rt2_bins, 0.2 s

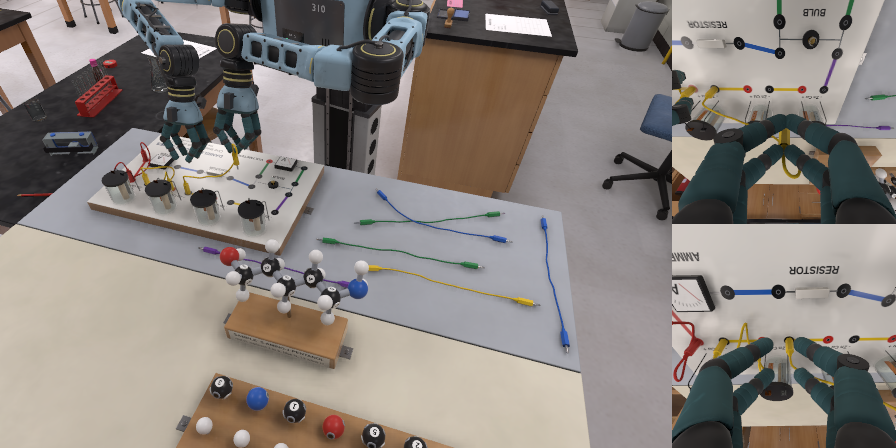R 443 -167 968, 29 7 -96, -20 98 1, 19, tips 19 -18 131, 19 17 131, -19 18 131, -19 -18 131. L 426 -6 1036, 30 7 -95, -21 98 0, 0, tips 19 7 129, 19 -4 129, -19 -8 130, -19 8 129. Base. Camera 1027 571 1585, -63 -33 -70, -48 88 2

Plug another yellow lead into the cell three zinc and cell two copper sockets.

0 139 101 154 128 126 128 211 128 128 128 128 128 128 128 128 128 128 128 128 136 102 109 128 128 126 255 128 128 128 128 128 128 128 128 128 128 128 128 128 128 128
